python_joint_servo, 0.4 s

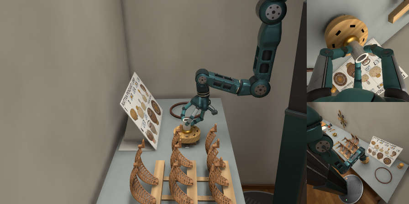R joints -34 -3 111 -2 -112 -25, 354 221 109, 32 49 -81, 42 69 59, 35, tips 0 -25 151, 22 13 152, -22 13 151. Torso joints 795. Base. Camera -406 1245 855, 62 -65 -44, -74 -67 -7
arm.servo_j([-0.596, -0.047, 1.943, -0.039, -1.957, -0.432])
arm.gripper.move(0.035)
arm.move_thumb(0.000, -0.025, 0.151)
arm.move_index(0.022, 0.013, 0.152)
arm.move_middle(-0.022, 0.013, 0.151)
torso.move(0.795)
base.move(0.000, 0.000, 0.000)

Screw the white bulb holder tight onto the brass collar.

arm.servo_j([-0.829, -0.021, 1.917, 0.042, -1.947, 0.670])
arm.gripper.move(0.020)
arm.move_thumb(0.000, -0.003, 0.140)
arm.move_index(-0.009, -0.004, 0.132)
arm.move_middle(0.009, -0.004, 0.132)
